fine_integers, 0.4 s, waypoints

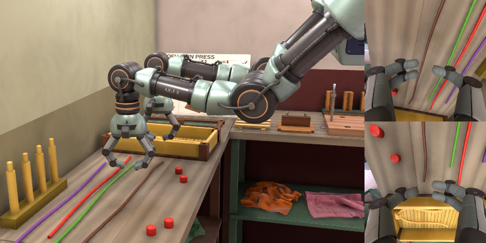R 591 -119 881, 0 1 -100, 100 0 0, 23, tips 0 -21 129, 12 20 131, -12 20 131. L 596 128 881, 0 0 -100, 98 21 0, 24, tips 0 21 129, 12 -20 131, -12 -20 131. Base. Camera 228 1105 1278, 22 -94 -26, -97 -23 0
59148,-11911,88129,-22183,-22113,-68,2335,0,-2065,12902,1152,1957,13055,-1151,2004,13091,59579,12804,88091,19739,24436,-45,2409,0,2133,12950,1152,-1961,13055,-1152,-2010,13065,0,0,0

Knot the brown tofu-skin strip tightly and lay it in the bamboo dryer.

59109,-11174,82681,-23600,-20709,-546,2317,0,-1992,12920,1151,1969,13047,-1151,1928,13004,59231,13559,82640,21251,23384,-209,2410,0,2153,12955,1152,-1897,13073,-1151,-2021,13057,-1,-19,2
